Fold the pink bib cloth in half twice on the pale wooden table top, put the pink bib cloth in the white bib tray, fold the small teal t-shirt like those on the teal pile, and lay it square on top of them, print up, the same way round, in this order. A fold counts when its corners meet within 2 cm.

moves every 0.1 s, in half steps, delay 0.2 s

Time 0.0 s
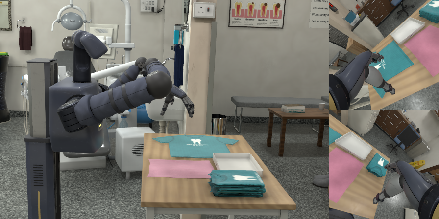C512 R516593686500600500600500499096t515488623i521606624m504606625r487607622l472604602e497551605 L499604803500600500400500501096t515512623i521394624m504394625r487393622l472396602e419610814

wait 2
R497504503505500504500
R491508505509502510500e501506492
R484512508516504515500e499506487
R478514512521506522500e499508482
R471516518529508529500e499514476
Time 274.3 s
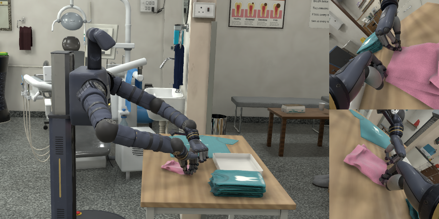C512 R531669716512597522548475584000t513547622i522549625m503546625r488547621l473549609e448605653 L546669737509597475468526591000t521456580i519461621m506456574r490460566l477461560e495617838

R496500494500506500500
R498500495
R498500495500504500500
Li500501500
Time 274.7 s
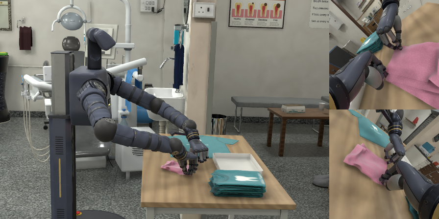C512 R531669715513597521551476583000t513547622i522549625m503546625r488547621l473549609e446604652 L546669737508597475468526591000t521456580i519460621m506456574r490460566l477461560e495617838

R498500499
R500500500
Li500501499
hold
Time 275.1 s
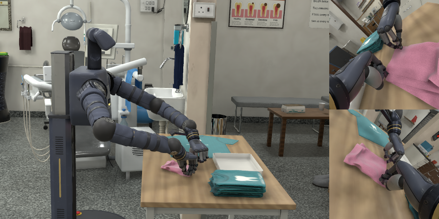C512 R530669714513597521552476582000t513547622i522549625m503546625r488547621l473549609e446604652 L546669737508597475468526591000t521456580i519461621m506456574r490460566l477461560e495617838

Li500501500
R500500500
Li500501500
hold
hold
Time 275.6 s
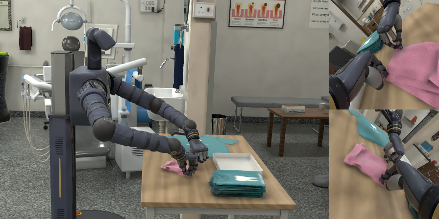C512 R530669714513597521552476582000t513547622i522549625m503546625r488547621l473549609e446604652 L546669737508597475468526591000t521456580i519461621m506456574r490460566l477461560e495617838

Li499499500
hold
Li499498501
hold
hold
hold
Li499498501
Li499497501
hold
Li499497501
hold
hold
hold
hold
Li499498501
hold
hold
Li499499501
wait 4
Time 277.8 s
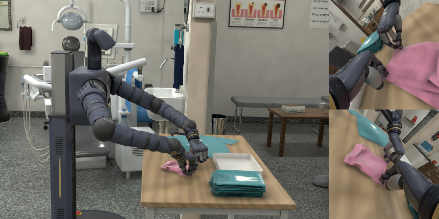C512 R530669714513597521552476582000t513547622i522549625m503546625r488547621l473549609e446604652 L546669737508597475468526591000t521456580i518459622m506456574r490460566l477461560e495617838

Li499499500
Li499498500
Li499497501
Li499496501
Li499497501
hold
Li499499501
hold
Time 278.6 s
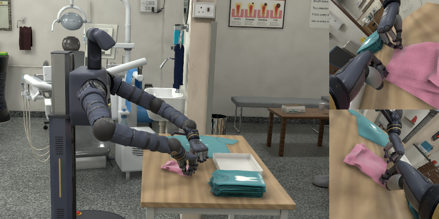C512 R530669714513597521552476582000t513547622i522549625m503546625r488547621l473549609e446604652 L546669737508597475468526591000t521456580i518458621m506456574r490460566l477461560e495617838

Li499500500
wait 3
Li499500500
Li500501500
hold
Li500501499
Li500501499
hold
hold
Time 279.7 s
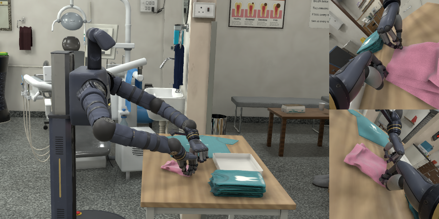C512 R530669714513597521552476582000t513547622i522549625m503546625r488547621l473549609e446604652 L546669737509597475468526591000t521456580i519460621m506456574r490460566l477461560e495617838

Li500501500
Li500502500
Li500502499
hold
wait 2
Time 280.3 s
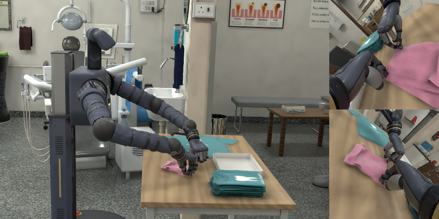C512 R530669714513597521552476582000t513547622i522549625m503546625r488547621l473549609e446604652 L546669737509597475468526591000t521456580i519461621m506456574r490460566l477461560e495617838

Li499500500
hold
hold
Li500501500
Li500501500
Li499500500
hold
Li500499500
hold
Li499499501
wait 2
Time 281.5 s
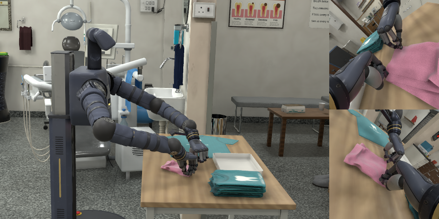C512 R530669714513597521552476582000t513547622i522549625m503546625r488547621l473549609e446604652 L546669737509597475468526591000t521456580i519461620m506456574r490460566l477461560e495617838

Li500500499
Li500501499
Li500499500
Li499498501
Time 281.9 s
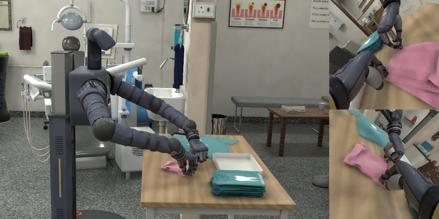C512 R530669714513597521552476582000t513547622i522549625m503546625r488547621l473549609e446604652 L546669737509597475468526591000t521456580i519460621m506456574r490460566l477461560e495617838

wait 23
Li499498501
hold
R500498500 L504500502
R500490500 L507494505
R500480500 L511486509
R498472499 L514474512i499497501
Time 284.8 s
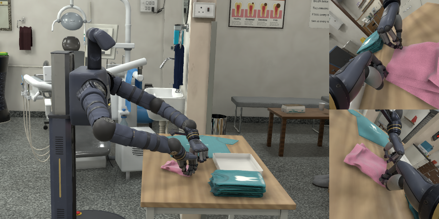C512 R530668714513597521552476582000t513547622i522549625m503546625r488547621l473549609e445603651 L546669737508597476468526591000t521456580i518458622m506456574r490460566l477461560e495617839

R497468497 L517466516i499495502
R497462492 L518458518
R495460491 L518458520
R496462490t502501500i499497499m502502500r500504500l500504500 L515460517
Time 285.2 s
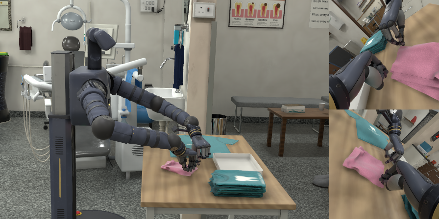C512 R530662713513597521552476582000t513547622i522549625m503546625r488547621l473549609e444600650 L550663740509597476468526591000t521456580i518454624m506456574r490460566l477461560e497614841

R497468492t501498500i499499499m501503500 L510466513
R496478494t500494501i500501500m501504500 L507474509
R497488497t500498500i500499500m500502500 L504484506
R499494497t500501499i500499499
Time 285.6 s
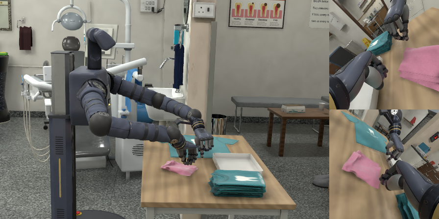C512 R529654711513597521552476582000t514544623i522551626m504548625r488550621l473552609e442597649 L553655743509597475468526591000t521456580i517453624m506456574r490460566l477461560e498610843

Ri501500500
Ri500499500m500499500
hold
hold
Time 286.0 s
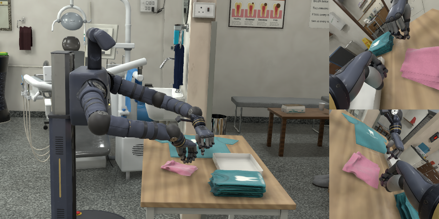C512 R529653711513597521552476582000t514543623i522551626m504550625r488551621l472553609e441597649 L553654744508597476468526591000t521456580i517453624m506456574r490460566l477461560e498610844

L493500508498502499500
L482500517494504498500
L472502525492506499500
L465502533490508498500
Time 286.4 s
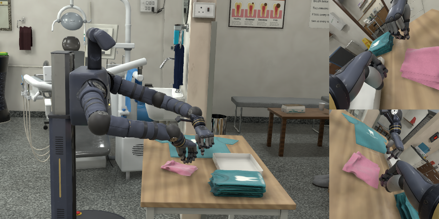C512 R529653711513597521552476582000t513542623i522550626m504550625r488551621l472553609e441597649 L552654745509596474469527591000t521456580i517453624m506456574r490460566l477461560e498611847

L456504538486510497500
Rt501503500 L449508540484512496500
L448510537484514496500
L449510531484514498500
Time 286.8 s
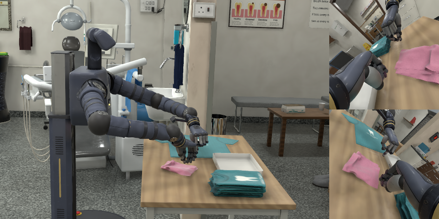C512 R529653711513597521552476582000t513542623i522550626m504550625r488551621l472553609e441597649 L543655752509593465476536590000t521456580i517453624m506456574r490460566l477461560e493617860

L447516528481514499500
Rt501502499 L447522524481514499500
L450524521484512498500
L457524515486510498500
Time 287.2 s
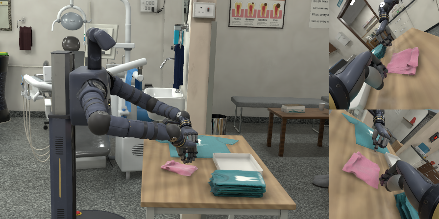C512 R529653711513597521552476582000t514543623i522550626m503550625r488551621l472553609e441597649 L532657759507588453486548587000t521456580i517453624m506456574r490460566l477461560e484627870

L468520511487508499500
L478514506492506499500
L490508503
hold
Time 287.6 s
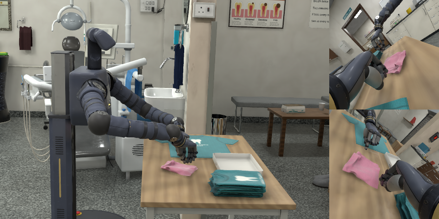C512 R529653711513597521552476582000t514542623i522550626m504550625r488551621l472553609e441597649 L523662761505582443493557582000t521456580i517453624m506456574r490460566l477461560e476634873

hold
hold
R501498503
R503494510503502497500
R508488523509502495500
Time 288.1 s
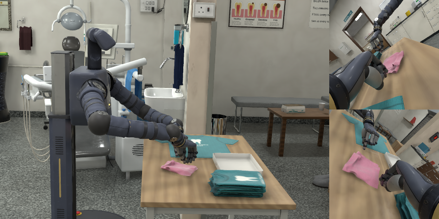C512 R529653711513597521552476582000t514542623i522550626m504550625r488551621l472553609e442597649 L522662761505582443493557582000t521456580i517453624m506456574r490460566l477461560e476635873

R514480536515504495500e510498502
R519470549520506493500e514498503
R526458558526508489500e516500504
R527452565531512489500e520506508
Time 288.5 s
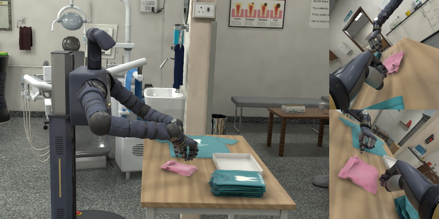C512 R531650717517594528553467578000t514542623i522550626m504550625r488551621l472553609e444597649 L522662761505582443493557582000t521456580i517453624m506456574r490460566l477461560e476635873

R530444570534516490500e522506509
R531440573538518492500e526506511
R532436571539522494500e530504512
R531436567539526499500e531502513
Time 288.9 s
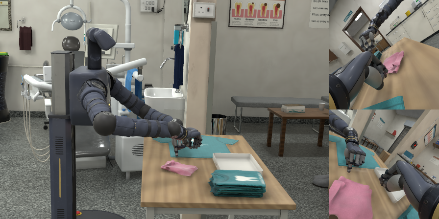C512 R538638733528583548557446562000t514542623i522550626m504550625r488551621l472553609e449598651 L522662761505582443493557582000t521456580i517453624m506456574r490460566l477461560e476635873

R530442560537530504500
R528454553535532510500e536500517
R525464545533534515500e537502520
R518482535526536521500e537496520
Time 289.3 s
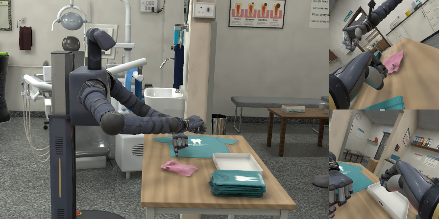C512 R546624747539568563567433531000t514542623i522550626m504550625r488551621l472553609e456597654 L522662761505582443493557582000t521456580i517453624m506456574r490460566l477461560e476634873

R509500530517536526500
R499518523511536532500
R489534517503536536500
R477546510493534538500
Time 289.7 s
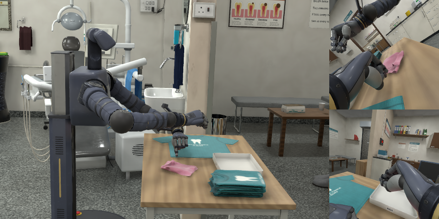C512 R549621755544564563583444500000t514542623i522550626m504550625r488551621l472553609e465595659 L522662761505582443493557582000t521456580i517453624m506456574r490460566l477461560e476635873

R464554503486530540500e536478523
R453558494482526540500e532472522
R443556486475524540500e528478520
R437552479470520537500e528480522
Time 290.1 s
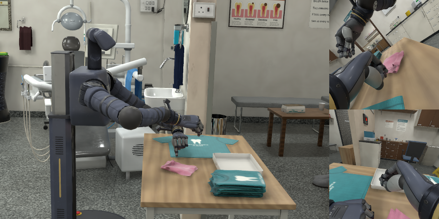C512 R543633756537579549593469480000t514542623i522550626m504550625r488551621l472553609e472591664 L522662761505582443493557582000t521456580i517453624m506456574r490460566l477461560e476634873

R437546474469516535500e526476521
R439536471468514530500e524474521
R442528468470512527500e519478516
R446522469471508523500e516482513
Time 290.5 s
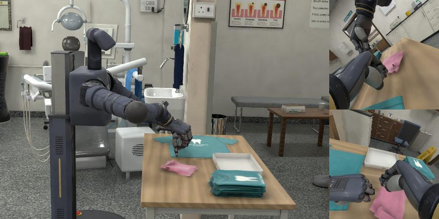C512 R528645750518595526595490470000t514542623i522550626m504550625r488551621l472553609e477587668 L522662761505582443493557582000t521456580i517453624m506456574r490460566l477461560e476634873

R455514473475506520500e514486512
R466508478479504513500e513490512
R476504484485502509500e506488507
R487502490493502506500e503494503
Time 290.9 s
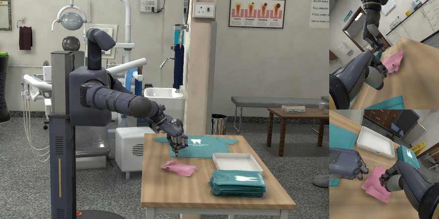C512 R516649743503600505594499466000t514542623i522550626m504550625r488551621l472553609e480584671 L522662761505582443493557582000t521456580i517453624m506456574r490460566l477461560e476634873

hold
hold
hold
R501502503t500501500i500501500m500501500r500502500l500502500 L496500500
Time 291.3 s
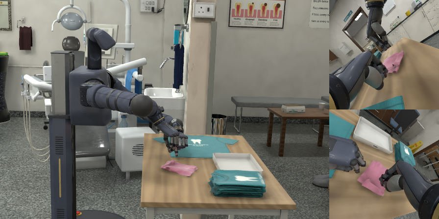C512 R513649741500600500594500465000t514542623i522550626m504550625r488551621l472553609e480583671 L522662761505582443493557582000t521456580i517453624m506456574r490460566l477461560e476634873

R501506503t500493500i501508501m500508500r500508501l499507501 L494502498497502501500
R500510504t500484501i500516501m500514500r500516501l500511500 L493504497
R501512507t501482500i501516500m500516500r500512500l500513500 L489504495498500499500
R503516508t501487501i499515500m500512500r500508499 L487506495496500498500
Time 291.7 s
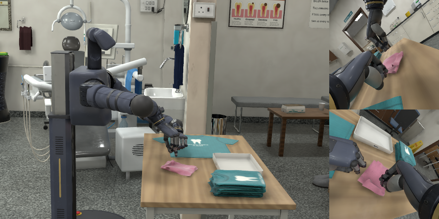C512 R514651741500600501594500465005t513536623i522555627m503557625r487558622l472559610e481584672 L521663761504581442494558581000t521456580i517453624m506456574r490460566l477461560e475635873

R501518507i499508499r500506499l500508500 L490506494496500500500
R501518507t500499500r500504500 L491506494496500500500
R503518508t501501500i499500499 L491508494
R501520507 L493510495498500499500
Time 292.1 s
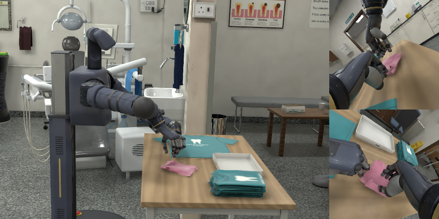C512 R514654743500600500594500465030t514524624i521569626m503569625r487569621l472570609e483586673 L519664760504580440494560579000t521456580i517453624m506456574r490460566l477461560e473637873

R501520507 L496510494498500499500
R504520506 L496510494
R502520505 L498510495
R500518504 L499512497
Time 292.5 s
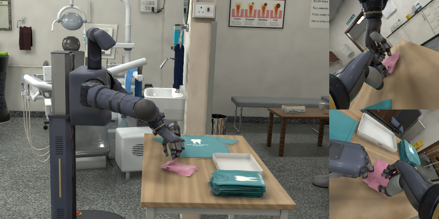C512 R515659744500600500594500465029t515525624i521569626m503569625r487569622l472571609e484589675 L518666758505579439494561579000t521456580i517453624m506456574r490460566l477461560e472639872

R501514503 L498510499
R500510500 L498508499
R500508500 L500506500
L500504500
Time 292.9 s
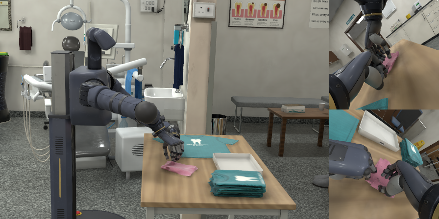C512 R515662745500600501594500465029t515525624i521569626m503569625r487569622l472571609e485591676 L518668758505579439494561579000t521456580i517453624m506456574r490460566l477461560e471640871

hold
hold
hold
R500502500t500504500i500496500m501496500r500496500l500496500
hold
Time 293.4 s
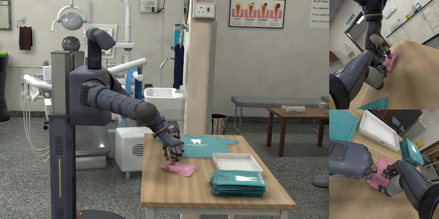C512 R515663745500600501594500465029t515525624i521569626m503569625r487569622l472571609e485592676 L518669758505579439494561579000t521456580i517452625m506456574r490460566l477461560e471641871

R502504501t500501500i500499500m500499500r500496500
R503504499t501509498i500495498m500498499
R503504499t500501500i500499500m500499500e503494503
Rt500506499i500495499m500497499
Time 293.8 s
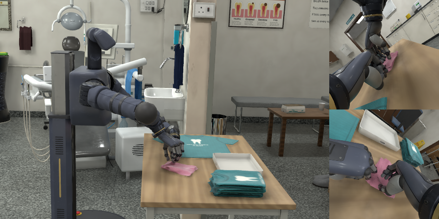C512 R515664745500600501594500465023t515528624i521566626m504566625r487565622l472567609e485592676 L518669758505579439494561579000t521456580i517452625m506456574r490460566l477461560e471641871

Rt501513496i500492498m500496499
R500500500t499497501i500501500m500501500
Rt499494502m500501501
Li500501499
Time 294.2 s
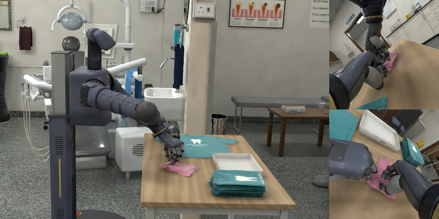C512 R516664745500600500594500465007t516538622i521558624m504562624r487565622l472567609e485591677 L518669758505579439494561579000t521456580i517452625m506456574r490460566l477461560e471641871

R500502500 Li500502499
R500504500 Li501503499
R500506500 Li501505498
R500508500 Li501506498
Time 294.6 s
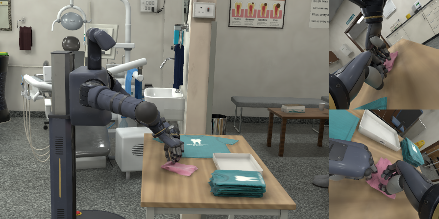C512 R516664745500600501594500465020t515529625i521564625m504564625r487565622l472567609e485591677 L518669758505579439494561579000t521456580i517452624m506456574r490460566l477461560e471641871

R500510500 Li501505498
R498510499 Li501505498
R500508500 Li500502499
hold
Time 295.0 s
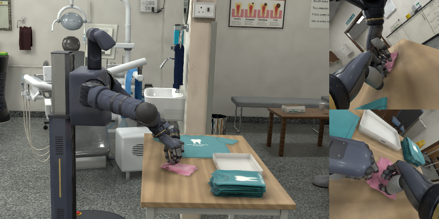C512 R516666745500600501594500465020t515529625i521564625m504564625r487565622l472567609e485593677 L518669758505579439494561579000t521456580i518457623m506456574r490460566l477461560e471641871

hold
hold
Rt500506500i500496500m500495500r500495500l500494500
hold
Rt500506500i500496500m500495500r500495500l500494500
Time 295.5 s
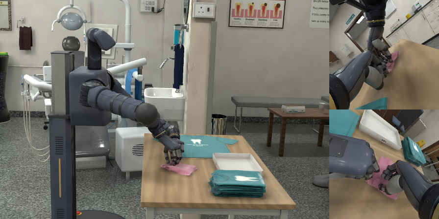C512 R516667745500600501594500465018t515530625i521563625m504563625r487564622l472566609e485593677 L518669758505579439494561579000t521456580i518458622m506456574r490460566l477461560e471641871

Rt500506500i500496500m500495500r500495500l500494500
Rt500505500i500496500m500495500r500495500l500494500
Rt500505500i500496500m500495500r500495500l501494500
Rt500506500i500496500m500494500r500495500l501494500
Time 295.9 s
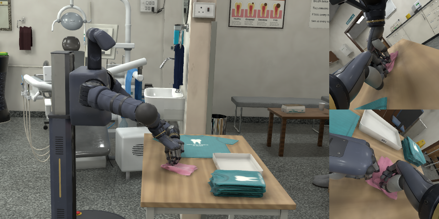C512 R516667745500600501594500465004t515538625i521558625m504556626r487557622l472558609e485593677 L518669758505579439494561579000t521456580i518458622m506456574r490460566l477461560e471641871

Rt500506500i500496500m500494500r500495500l500494500
Rt500506499i500495500m500494499r500494500l500495500
Rt500505499i500495500m500495499r500494500
Ri500494499
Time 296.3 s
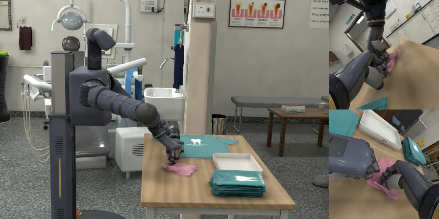C512 R516667745500600501594500465000t515543625i521554626m504550626r487551622l472551610e485593677 L518669758505579439494561579000t521456580i518458622m506456574r490460566l477461560e471641871

Ri500493498
Rt502514495i499492497m500496498
Rt503527488i498486494m501493496
Rt505537479i498481490m501490494
Rt506535480i499479490
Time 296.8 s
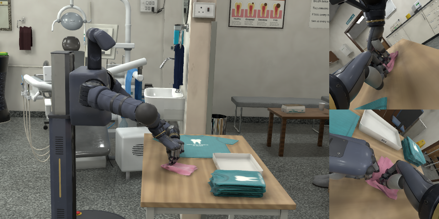C512 R516667745500600501594500465000t514544625i521551626m504548625r487546622l472549610e485593677 L518669758505579439494561579000t521456580i518458622m506456574r490460566l477461560e471641871

hold
hold
Rt504533481
hold
